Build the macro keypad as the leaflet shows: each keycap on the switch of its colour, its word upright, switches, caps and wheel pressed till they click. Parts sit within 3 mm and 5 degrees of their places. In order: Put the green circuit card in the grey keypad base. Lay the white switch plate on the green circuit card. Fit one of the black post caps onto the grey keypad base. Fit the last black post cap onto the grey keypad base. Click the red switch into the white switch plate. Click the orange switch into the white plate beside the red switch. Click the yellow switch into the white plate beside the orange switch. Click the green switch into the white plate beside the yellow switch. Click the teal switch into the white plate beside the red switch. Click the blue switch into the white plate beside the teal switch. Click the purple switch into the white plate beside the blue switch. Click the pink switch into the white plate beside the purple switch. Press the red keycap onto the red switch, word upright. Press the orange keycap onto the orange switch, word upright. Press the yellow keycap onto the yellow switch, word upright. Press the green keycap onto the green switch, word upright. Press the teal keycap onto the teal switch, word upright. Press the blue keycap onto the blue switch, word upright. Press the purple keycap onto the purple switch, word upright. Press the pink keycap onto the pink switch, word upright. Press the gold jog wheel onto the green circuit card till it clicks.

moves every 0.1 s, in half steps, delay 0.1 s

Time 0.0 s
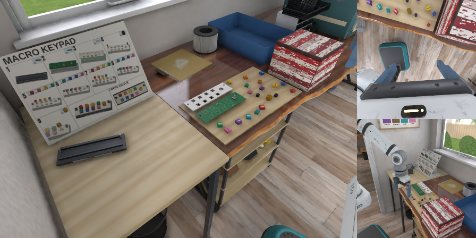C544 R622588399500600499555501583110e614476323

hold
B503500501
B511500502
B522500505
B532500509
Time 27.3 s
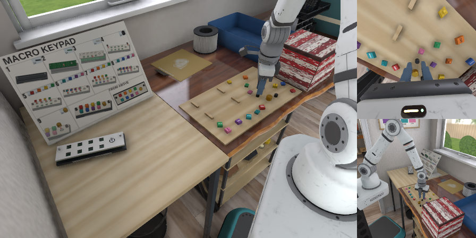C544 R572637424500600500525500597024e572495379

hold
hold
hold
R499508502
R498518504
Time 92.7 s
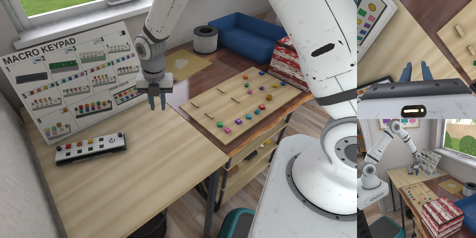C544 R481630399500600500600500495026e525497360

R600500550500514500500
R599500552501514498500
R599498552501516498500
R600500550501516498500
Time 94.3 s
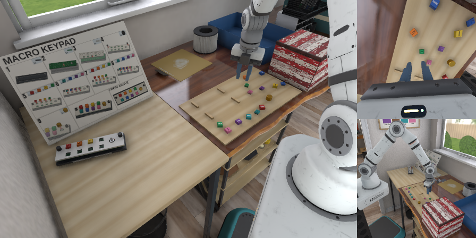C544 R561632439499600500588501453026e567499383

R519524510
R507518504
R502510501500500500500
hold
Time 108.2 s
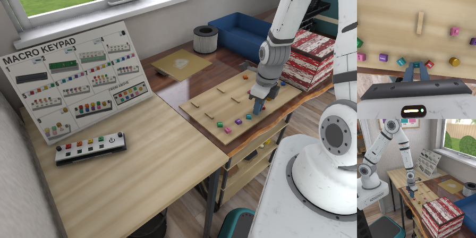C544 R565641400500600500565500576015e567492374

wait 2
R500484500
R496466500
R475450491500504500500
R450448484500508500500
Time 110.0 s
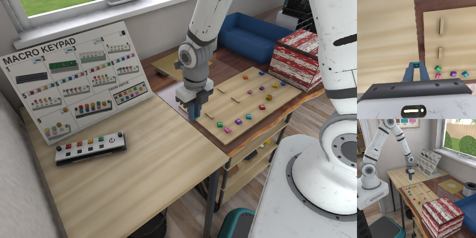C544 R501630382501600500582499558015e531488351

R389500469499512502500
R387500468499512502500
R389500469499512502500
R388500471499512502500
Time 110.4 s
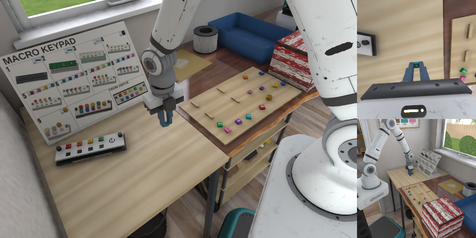C544 R478630376501600500586499550015e519493346

R388500471499512502500
R389500469499512502500
R392498469499512502500
R391498470499512502500
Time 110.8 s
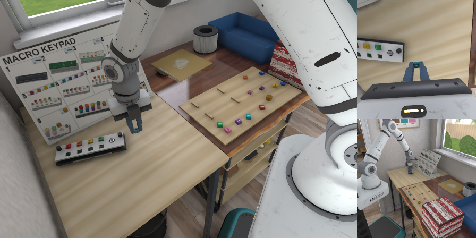C544 R455630369500600500591500542015e508501342

R391498470500510500500
R391500470500510500500
R392500469501512503500
R395500471501512503500
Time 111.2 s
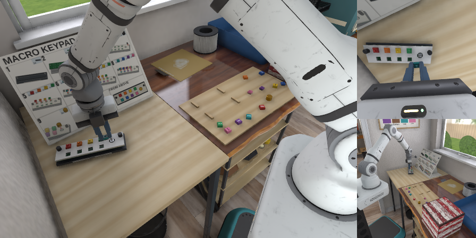C544 R432630363501600500594499535015e497511338

R405502474499510502500
R418506478499508502500
R434510483499506502500
R450512487500504500500
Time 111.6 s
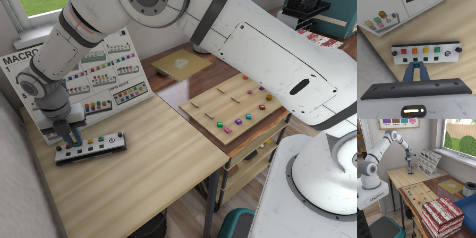C544 R413631358500600500596500528015e488523336

R471514491500502500500
R488516496
hold
R499502502
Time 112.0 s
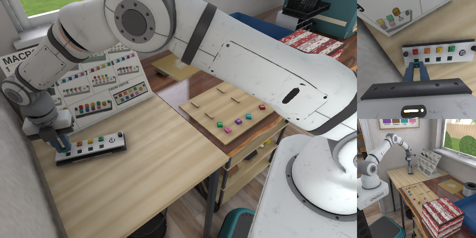C544 R408634356500600500596500527015e485528335

hold
hold
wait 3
R500508500
R500514500
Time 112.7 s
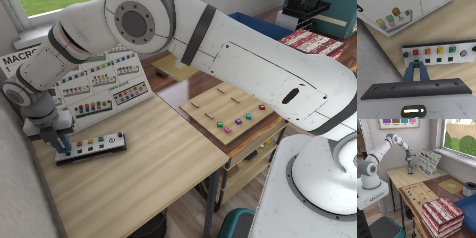C544 R407634356500600500596500527015e485528335

R500516500
R500512500
R501510498
R500510500
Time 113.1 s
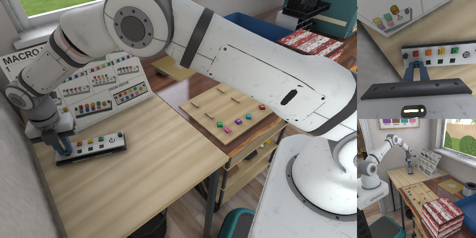C544 R407637356500600500596500527015e484530336

R500512500
R500514500
R500518500
R500524500
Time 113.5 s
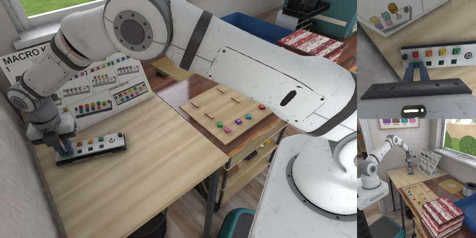C544 R407639356500600500596500527015e484531336

R500524500
hold
hold
R500508500
R500496500
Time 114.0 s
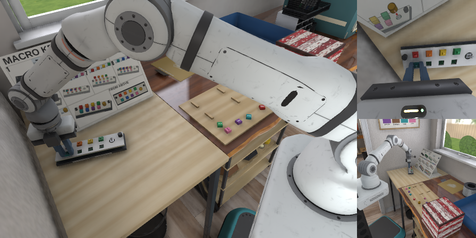C544 R407639356500600500596500527015e484531336

R500494500
hold
hold
R500496500499500502510
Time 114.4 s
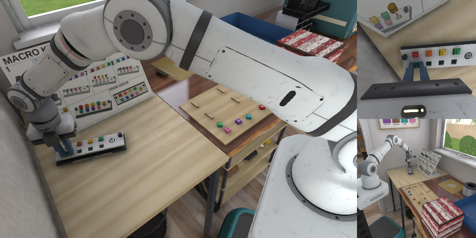C544 R407639356501600500596499527015e484531336

R500496500501500503505
hold
hold
hold
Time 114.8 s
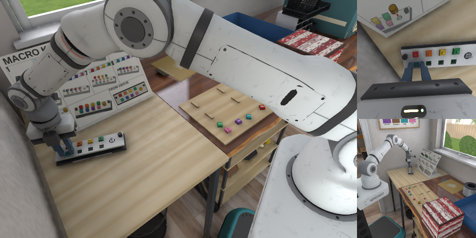C544 R407638356499600500596501527020e485530336

hold
R503482499
R508466502498500499506
R530460512498494499500
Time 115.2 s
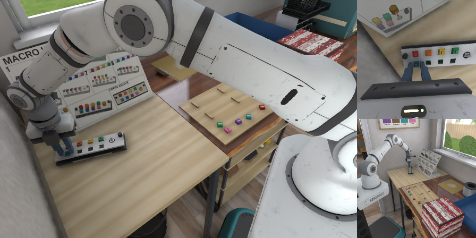C544 R408635356500600500596500527020e486527335

R559466525496488498500
R583478536496484498500
R598490542495482497500
R604498543495480497500
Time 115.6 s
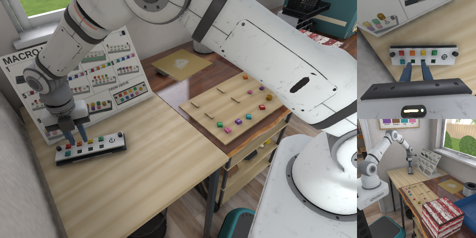C544 R423630363501600497593500537026e494515340

R606500544495480497500
R606500544496480495500
R605500546496480495500
R605500546494480494500
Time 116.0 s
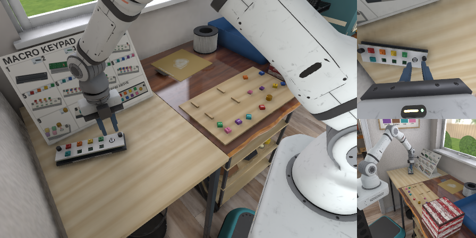C544 R445630372503600493586500550026e504506346

R605500546494480494500
R606500544496480495500
R606500544496480495500
R606500544496480495500
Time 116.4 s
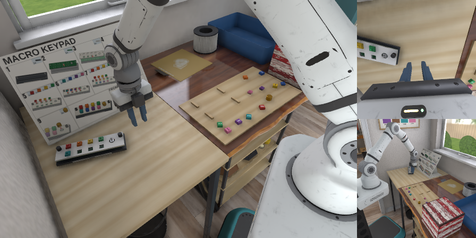C544 R468630382507599490578501562026e514500353

R605500546497480494500
R605498546497480494500
R605498546497480494500
R607500547497480494500
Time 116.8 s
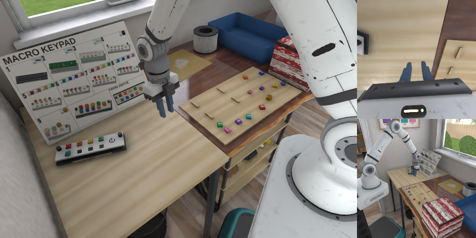C544 R490630391512599488568500573026e524497359

R607500547497480494500
R607500547497480494500
R605500546497480494500
R605500546497480494500
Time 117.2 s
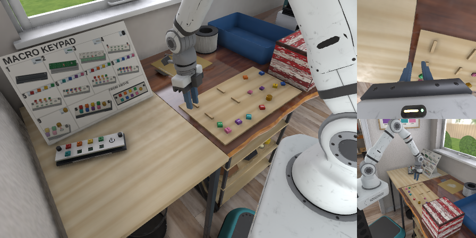C544 R512630401517598487557501582026e534495365

R607498547499480493500
R607498547499480493500
R606500548499480493500
R606500548498480492500
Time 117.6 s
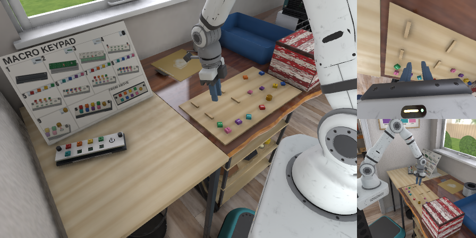C544 R534630410522597489544500590026e544495371

R606500548498482492500
R606498548499480493500
R606498548499480493500
R606498548499480493500
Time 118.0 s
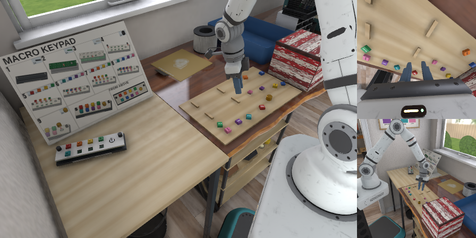C544 R556630420528596490531501595026e554495376

R605498550499480493500
R607498551500480491500
R607500551500480491500
R606500548500480491500
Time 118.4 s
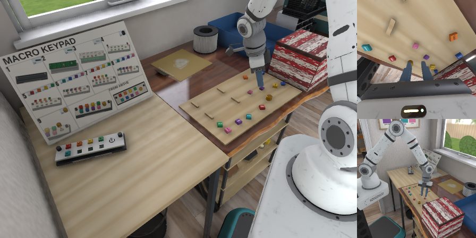C544 R578630430533594494517501599026e565497380

R601500548501480494500
R591504542501482494500
R579510538501486494500
R559518530501488494500
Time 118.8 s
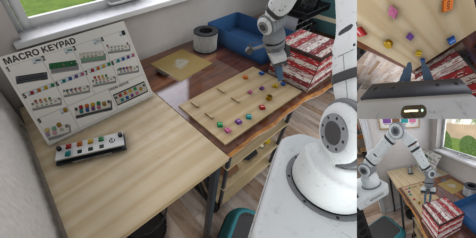C544 R598631439537593498504501600026e574501384

R540526522502492496500
R521524511
R506520506501498498500
hold
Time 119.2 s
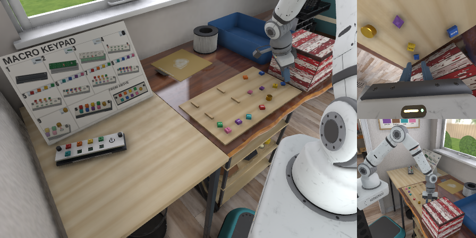C544 R603636441539592500500500600026e577505388

hold
R500500500
hold
hold
R500508500
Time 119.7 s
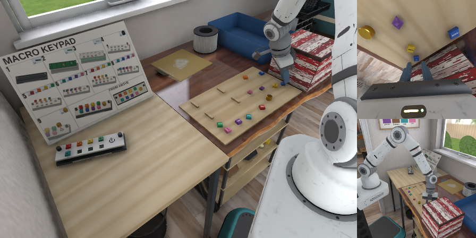C544 R603636442539592500500500600026e577505388

R500516500
R499518502
R499516502
R500512500
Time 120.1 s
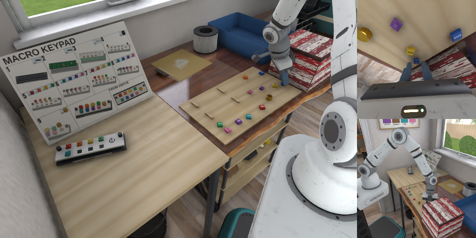C544 R603639442539592500500500600026e577507390

R500508500
R500504500
hold
R500500500500500500474
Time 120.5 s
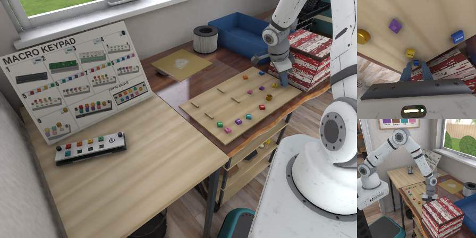C544 R603641442539592500500500600026e577508390

hold
hold
hold
hold
hold
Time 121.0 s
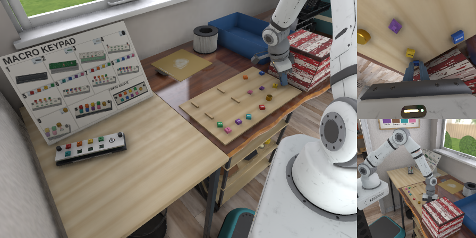C544 R603641442539592500500500600014e577508390

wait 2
R500482500
R495464497
R475450487500506500500
R452448476500514500500
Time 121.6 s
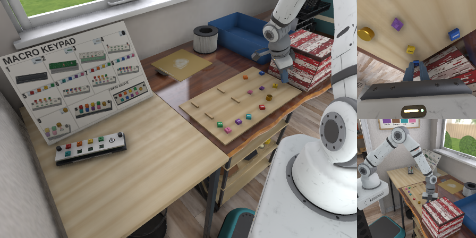C544 R601634441539592500501500600014e576504387

R425462466500518500500
R405484457499520502500
R396498453499522502500
R392500451499522502500
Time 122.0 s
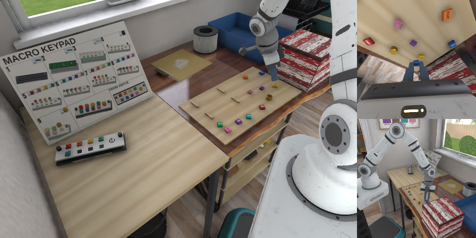C544 R583629432539592494516500599014e566499382

R392500451499522502500
R392502452499522502500
R393502453499522502500
R393500453499520502500
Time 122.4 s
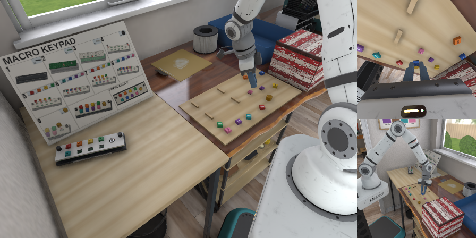C544 R561629422537592488531499595014e554498378

R392500451499520502500
R392500452499522502500
R392502452499522502500
R392502452499522502500
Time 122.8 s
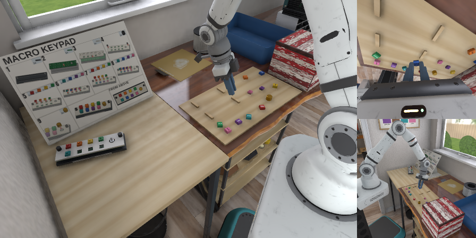C544 R538629412535592483544499590014e542498374

R392500451499522502500
R392500452499522502500
R392500452499522502500
R392502452499522502500
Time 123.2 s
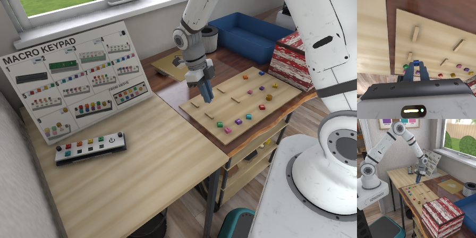C544 R516629402532592478558499582014e531500369

R392500452499522502500
R392500452499522502500
R392500452499522502500
R391502454499522502500
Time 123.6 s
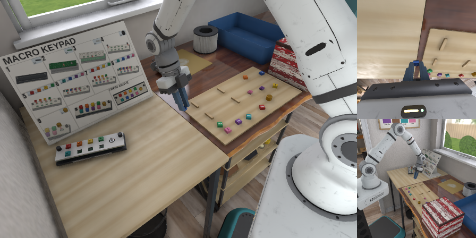C544 R494629392528592473570499572014e520503365

R391502454499522502500
R391500454499522502500
R392500452499522502500
R392500452499522502500
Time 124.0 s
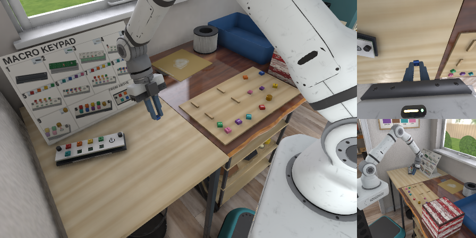C544 R471629382524592469580499560014e510509360

R392500452499522502500
R391500454499522502500
R391500454499522502500
R392500455499522502500
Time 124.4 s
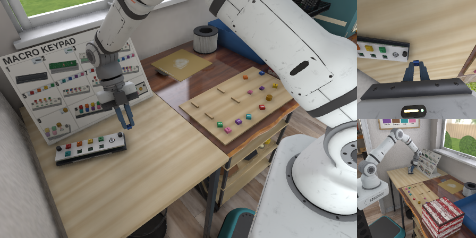C544 R448629372519592466588500547014e500516355

R393500453499522502500
R397502455499520502500
R406504460499518502500
R416506466499516502500
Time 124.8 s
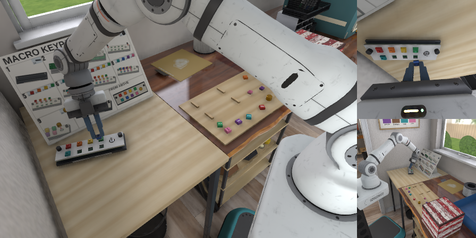C544 R427630363514592463594500534014e491526350

R433510473500514500500
R451514478500510500500
R472518489
R488516496501502503500
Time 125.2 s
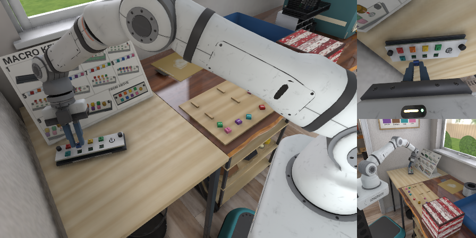C544 R416632358511592462596499527014e486535348

R496510498
hold
hold
hold
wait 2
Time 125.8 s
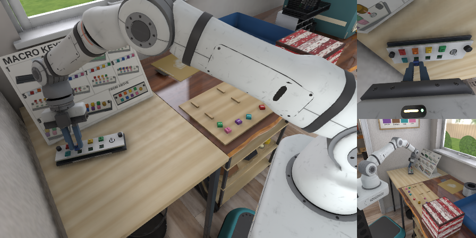C544 R416634358510592462596500527014e486536348

hold
R500506500
R501514498
R501516498
R500512500
R500508500
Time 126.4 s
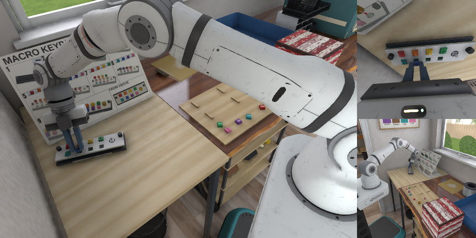C544 R416636357510592462596500527014e486537348

R500510500
R501512498
R501514498
R502522496
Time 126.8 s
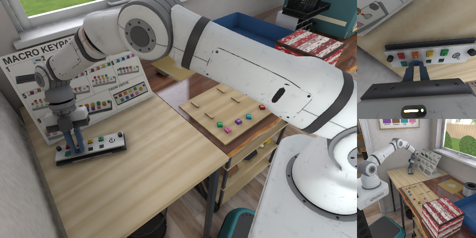C544 R416638358510592462596500527014e485538348

R502526496
R500526496
hold
hold
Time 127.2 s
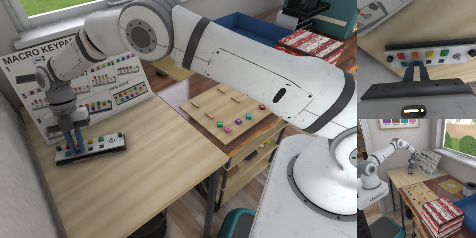C544 R416638358510592462596501527015e485539348

R501510498
R500496500
R500494500
hold
